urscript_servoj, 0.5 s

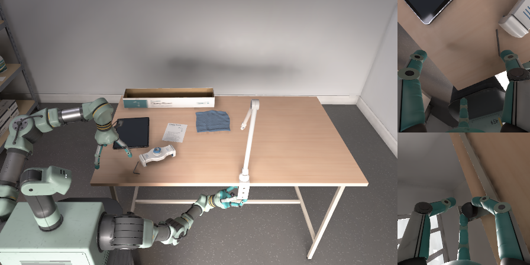R joints 29 17 30 46 13 110 -111, 379 -654 625, -32 -70 63, 26 57 77, 36, tips 0 -26 146, 23 13 146, -22 13 147. L joints 117 1 -89 80 -104 118 -50, 447 -71 815, 0 0 -100, 0 -100 0, 142, tips 0 82 147, 71 -41 147, -71 -41 147. Torso joints 24. Camera -525 -430 1712, 78 -2 -62, -1 -100 1
servoj([0.5110, 0.2989, 0.5222, 0.7948, 0.2339, 1.9121, -1.9352]) # right
rq_move(191) # right
set_thumb([0.000, -0.026, 0.146]) # right
set_index([0.023, 0.013, 0.146]) # right
set_middle([-0.022, 0.013, 0.147]) # right
servoj([2.0345, 0.0260, -1.5596, 1.3911, -1.8126, 2.0580, -0.8730]) # left
rq_move(0) # left
set_thumb([0.000, 0.082, 0.147]) # left
set_index([0.071, -0.041, 0.147]) # left
set_middle([-0.071, -0.041, 0.147]) # left
set_torso([0.024])

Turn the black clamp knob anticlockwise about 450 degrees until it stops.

servoj([0.3272, 0.3298, 0.4298, 0.9867, 0.3660, 1.7044, -1.7203]) # right
rq_move(224) # right
set_thumb([0.000, -0.014, 0.143]) # right
set_index([0.010, 0.006, 0.142]) # right
set_middle([-0.009, 0.005, 0.141]) # right
